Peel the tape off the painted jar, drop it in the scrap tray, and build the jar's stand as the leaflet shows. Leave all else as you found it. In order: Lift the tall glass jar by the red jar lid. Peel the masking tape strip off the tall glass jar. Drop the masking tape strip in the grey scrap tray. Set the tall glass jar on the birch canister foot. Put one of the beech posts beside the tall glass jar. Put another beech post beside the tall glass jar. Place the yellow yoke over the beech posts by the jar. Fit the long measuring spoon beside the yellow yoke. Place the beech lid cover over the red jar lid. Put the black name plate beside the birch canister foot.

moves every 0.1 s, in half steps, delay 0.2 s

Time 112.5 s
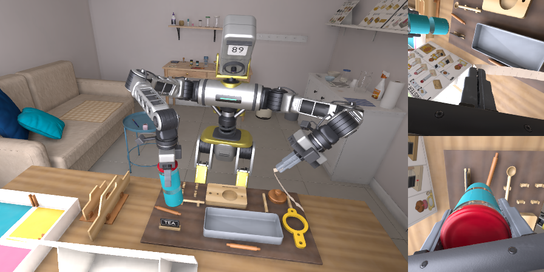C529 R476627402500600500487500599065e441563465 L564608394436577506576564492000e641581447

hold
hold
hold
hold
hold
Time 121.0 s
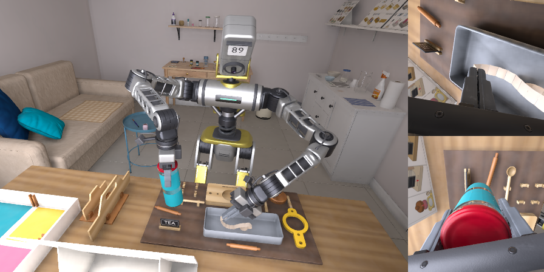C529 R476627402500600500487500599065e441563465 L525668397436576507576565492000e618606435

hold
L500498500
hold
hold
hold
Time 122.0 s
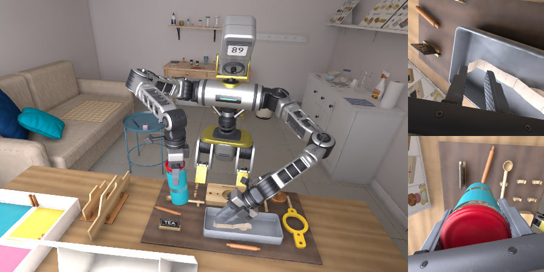C529 R483629407498600499483500598065e442562465 L524668398436576506576564492026e616607434

R587510547499486504500 L506412503500500497500
R589512545499486504500 L532422513498502490500
R587512544499484504500 L563436522496502483500
R587512544499484504500 L588454531493502478500
R586510546499486504500 L602466536493504472500
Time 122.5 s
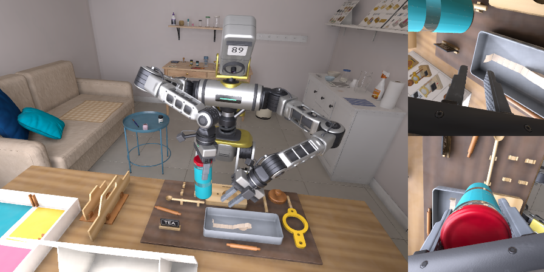C529 R507632419494600497470501595065e452559461 L528648400440579506579561491026e621595434

R586510546499486504500 L608472539493504469500
R584514544497486503500 L608472539493504469500e557458544
R572524536497488503500e567498488 L609472540493504469500
R555532529499490504500 L609470540491504468500
R529538516 L609470537491504468500
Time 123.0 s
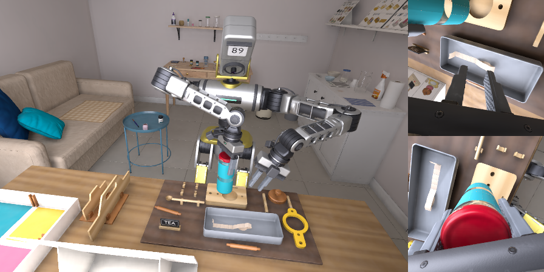C529 R530636431490599494457501590065e468558456 L556638409462592501591538486026e638583444

R509540505 L609472537493504469500
R500524500 L605470536494502471500
R500508500 L596472534493502472500
L579478529495504476500
L559484521498502482500
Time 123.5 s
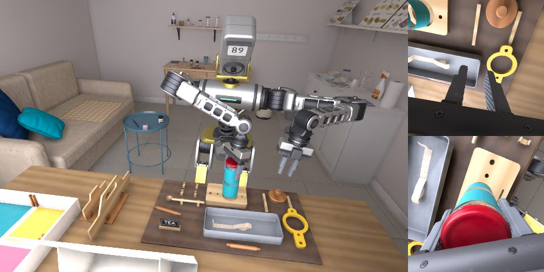C529 R535644434489599494454501589065e477560454 L584630419488599494598511482026e651579459

L532492510
R500498500 L511498502
hold
L500500500
hold
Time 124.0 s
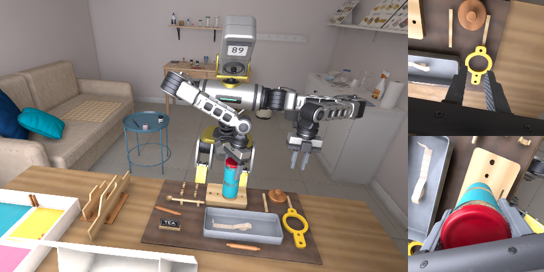C529 R535644434489599494454501589065e477560454 L595627423498600492598501480026e656580466

R501502501 L500500500499500499500
R503506503
R503508503501500499500
R501506501
R500508500
R500510500
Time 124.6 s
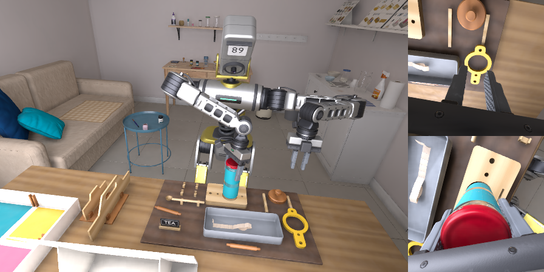C529 R535646434489599494454500589065e478561454 L595627423499600491598500480026e656580466

R500510500
R500508500
R500508500
R500510500
R500510500
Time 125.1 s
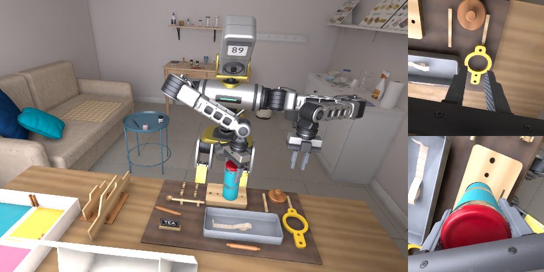C529 R535649434490599494454500589065e478563453 L595627423498600491598500480026e656580466

R500508500
R500506500
hold
R500498500
hold
hold
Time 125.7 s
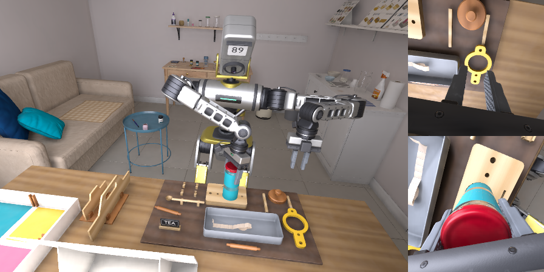C529 R535650434490599494454501589065e478564453 L595627423498600491598500480026e656580466

hold
hold
hold
R500500500500500500526 L500500500500500500496
hold
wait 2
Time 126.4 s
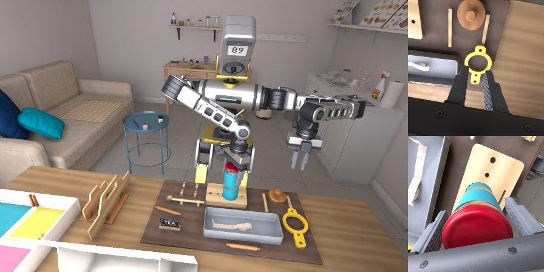C529 R535650434490599494454501589091e478563453 L595627423498600491598500480022e656580466

R500490500
R500462500
R497434500
R494418500
R482416502499502499500 L493504493500494500500
R448428507499504499500 L470518473497474497500
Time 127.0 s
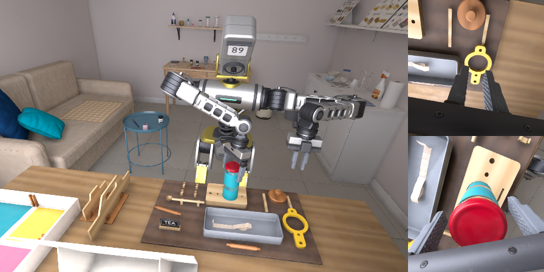C529 R535642434490599494454501589091e477560454 L595627423498600491598500480022e656580466

R416444510500506497500 L445534453496456496500
R399458510500506494500 L429544441496444496500
R394468512498508496500 L425546437493438496500
R392478512498508496500 L423548436493436496500
R390486511498508496500 L425548434493436496500e404502424
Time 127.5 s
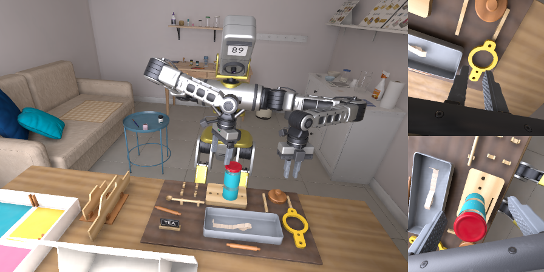C529 R519625436492599493458503591091e458550463 L585633414504599489600497509022e647579453

R390494511498508496500 L425548434493436496500e401504434
R392502512500508497500 L423546436491436498500
R397510512500506497500 L423548436493436496500
R407516510500506497500 L423548436493436496500
R425516508500506497500 L423548436491436495500
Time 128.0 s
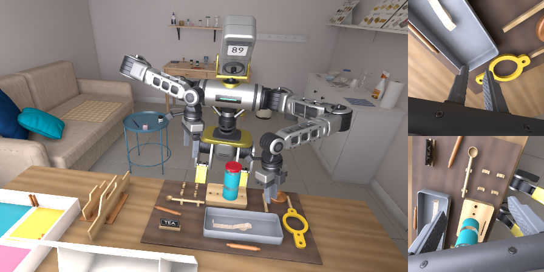C529 R490622439496600492465507593091e431553480 L564646397515598489577496563022e621580433

R448512507500504497500 L426546438491440495500
R475506501 L437540448493448496500
L447534454493454499500
L460532464494464500500
R501500501 L478538474497476500500
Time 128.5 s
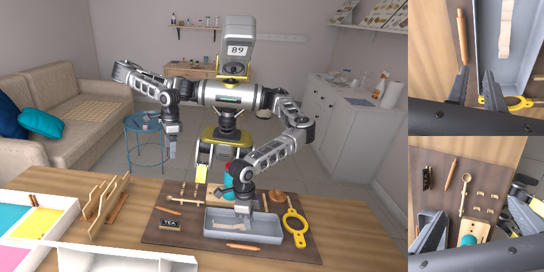C529 R473625441499600491469508595091e419560492 L545658381525597494532497595022e588590427

L491532486497488500500
L500516494
hold
L501500499
hold
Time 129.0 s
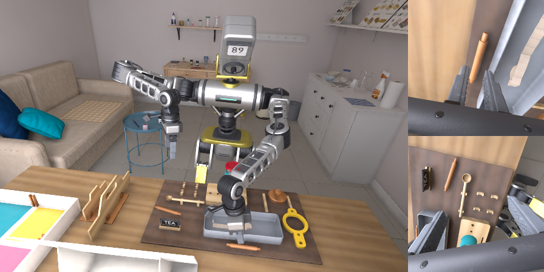C529 R473625441498600491469508595091e420560492 L539666376526597497513500599022e572597430

hold
L508530500
L515556498
L517562499
L513546498500500500500
L507526498
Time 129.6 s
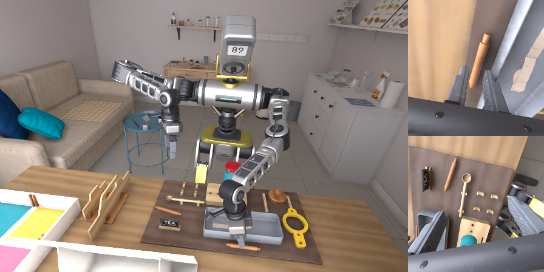C529 R473625441498600491469508595091e420560492 L541672375526597497513500599022e572600430

hold
L500500500
hold
L500500500500500500478
hold
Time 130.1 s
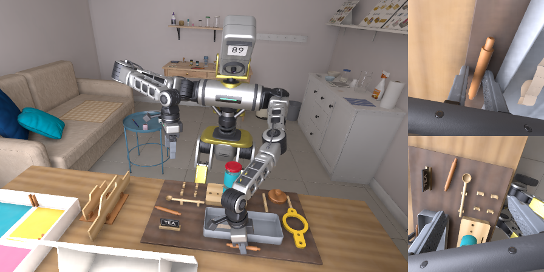C529 R473625441498600491469508595091e420560492 L543678375526597497513500599022e571604431

hold
hold
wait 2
L501464501500500503500
L501426501502500507500
L507406501504498525500
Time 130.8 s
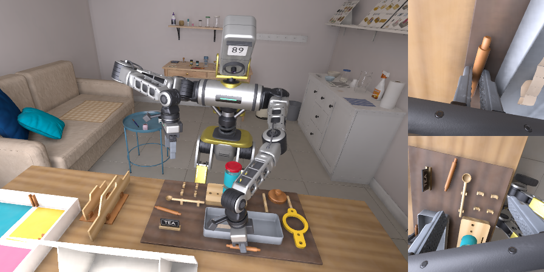C529 R473625441498600491469508595091e420560492 L543678375526597496513500599012e571604431

L512406508506498546500
L515412519507500563500
L514422535509500570500
L512438552511500575500
L510452569511500575500
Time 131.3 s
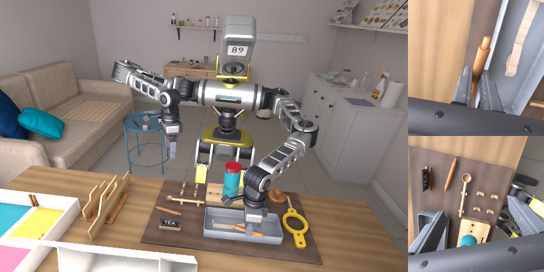C529 R473625441499600491469508595091e420560492 L545657377496600500512501599012e598592427

L511470586510500572500
L512484600510500572500
L511498607509500568500
L509508609507500561500
L508518607508500553500e568528586
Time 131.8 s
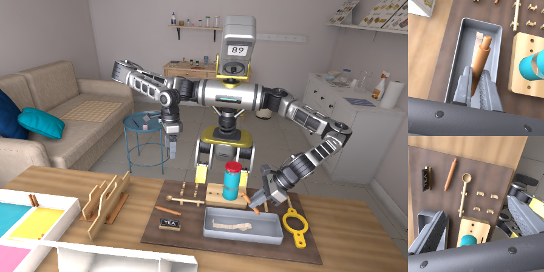C529 R473625441499600491469508595091e419560492 L547646397435576507512501599012e635600443

L509524603508498548500e552522577
Re503492500 L507528596506498544500e539522568
L506530589505500537500
L497536560503500524500
L490540529501500511500
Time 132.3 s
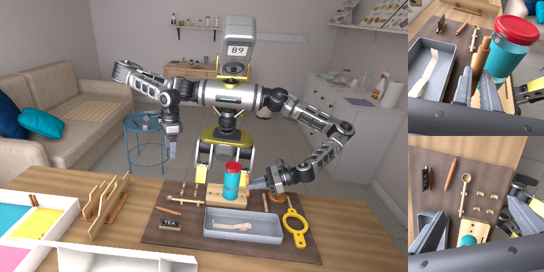C529 R473625441499600491469508595091e420560492 L550650425407537509510500599012e652608465

L489528509
L494512503
L500502500500502500500
hold
L500500500500500500500
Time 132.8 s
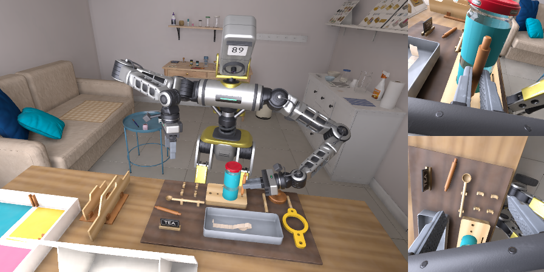C529 R473625441498600491469508595091e420559492 L548657433404526510510500599012e652614469

hold
hold
hold
L501504501
L500508503
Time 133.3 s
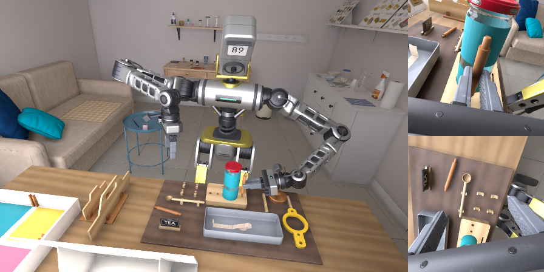C529 R473625441498600491469508595091e420559492 L548658433404526510511500599012e652614469

L500508503
L500508500
L500510500
L500512500
L500512500
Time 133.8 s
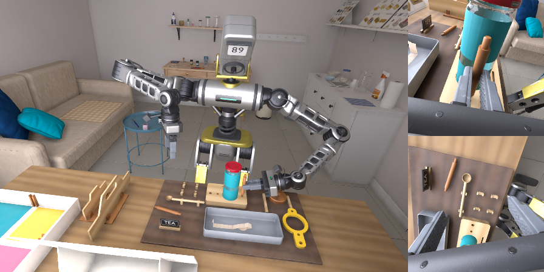C529 R473625441498600491469508595091e420559492 L548659434404526510511500599012e652614469

L500512500
L500510500
L500510500
L500510500
L500510500
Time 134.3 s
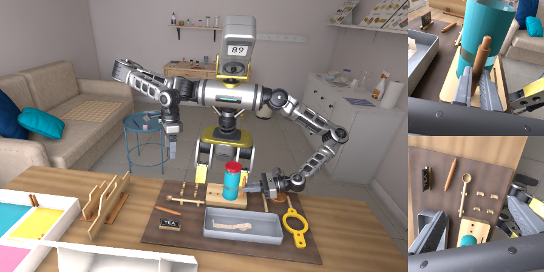C529 R473625441498600491469508595091e420559492 L548662434404526510511500599012e651616469

hold
L500500500
hold
hold
hold
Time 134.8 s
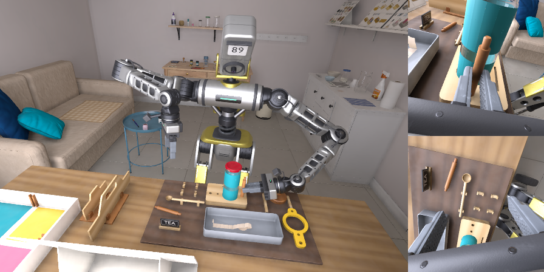C529 R473625441498600491469508595091e420559492 L548663434404526510511500599012e651617469

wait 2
R502516489504470501460 L500500500500500500513
R505532480509442502460 L504498498
R504540474511430502460 L524494497
R504538474511428502471 L548486495499502499500
R504538474511428502500 L568470494493518493500
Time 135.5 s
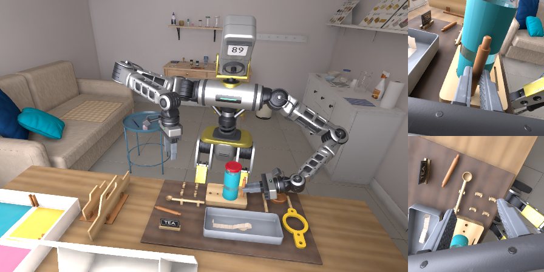C529 R473628438499600494450505586051e421561489 L549663434404526510511500599012e651616469

R504538474510428504500e524514459 L573456494485534489500
R503538473510428504500 L564448496478548483500
R503536473510430504500 L557448497475554474500
R503538473511430502500 L554450495473550464500
R500538473511428502500 L553452492470544456500
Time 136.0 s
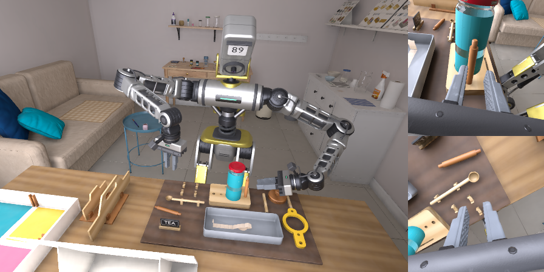C529 R474638431497600504407496537022e426566478 L564654433410534527532508594025e655607470

R500536473510428504500 L553452489465534449500
R503536473510428504500 L552454485463524445500
R503536473510428504500 L552456482461514445500
R501538472511430502500e533516470 L551456479459506447500
R500538470511430502500 L550456478456496447500
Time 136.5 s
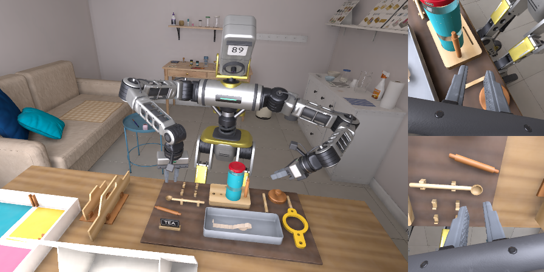C529 R475649424489599510405493471022e434573468 L579641430446575538567510573025e654599464

R503536470510428504500 L547456478454490450500
R503536470510428504500 L541460478457486455500
R500538470510432504500 L535464483464486465500
R498542479509448502500 L521478489478492480500
R495540490504468501500
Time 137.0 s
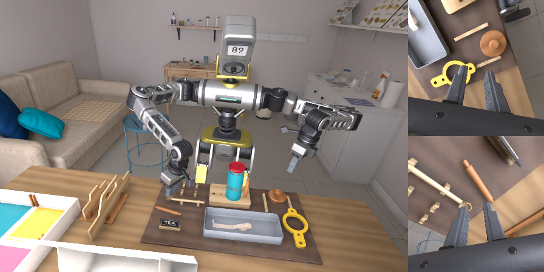C529 R476659416479597510443497418022e442579461 L592630424489599501568507573025e655592464

R496524496501486499500
R499508499500496500500
hold
R500500500
R497504500
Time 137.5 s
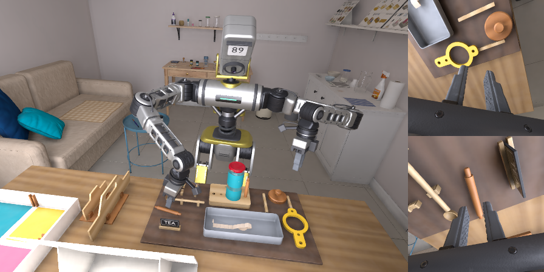C529 R475666413476597509467500406022e445583458 L594627423498600491566508575025e655591464

R492528503
R488554508
R488558508
R489546503
R493524502
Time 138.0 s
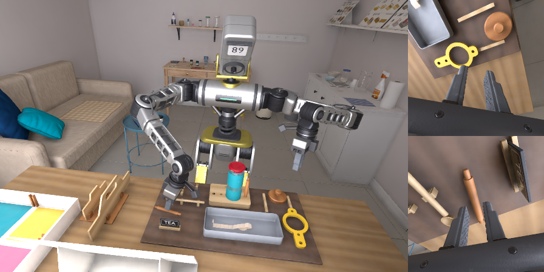C529 R474672414475597509467500406022e445586458 L594627423498600492566508575025e655591464

R499508501
R500500500
hold
R500500500500500500478
hold
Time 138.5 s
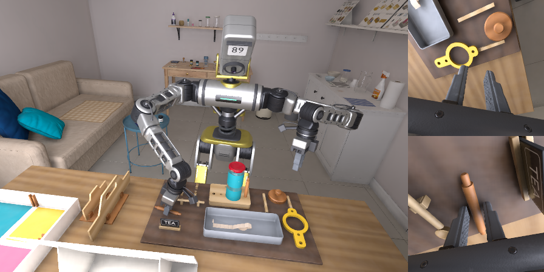C529 R472678415475597508467500406022e445590458 L594627423498600492566508575025e655591464

hold
hold
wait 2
R503464500500500497500
R509432502500500492500
R536424511493496472500
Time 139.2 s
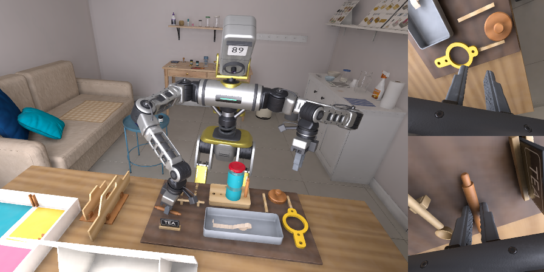C529 R472678415475597509467500406013e445590458 L594627423498600492566508575025e655591464

R565436524489494450500e436474547
R581448530487492437500e430494556
R586458530487492431500e436516555
R589466533485492430500e442532555
R589470533485492430500e452542553
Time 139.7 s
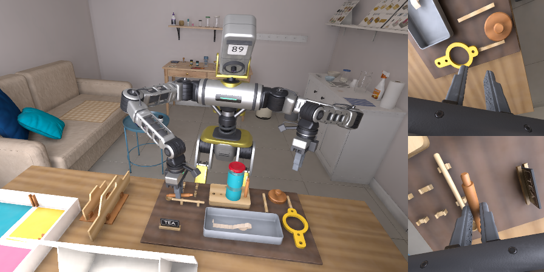C529 R486660420513599500472503404013e433583467 L594627423498600492566508575025e655591464

R588478534485490430500e461556551 Le500502497
R588478531484490429500
R584484533484492429500
R582494534485492430500
R579500532485492430500
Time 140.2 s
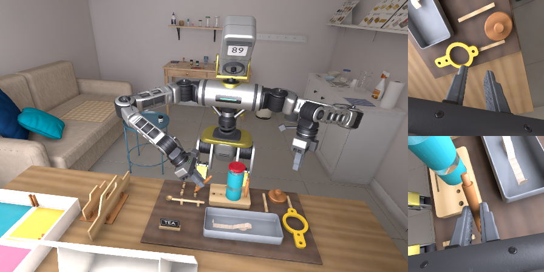C529 R509653428570571491483504401013e421595481 L594627423498600492566508575025e655591464

R574508529486492436500
R553522519490496458500
R533532508496500480500
R514524502
R504510501
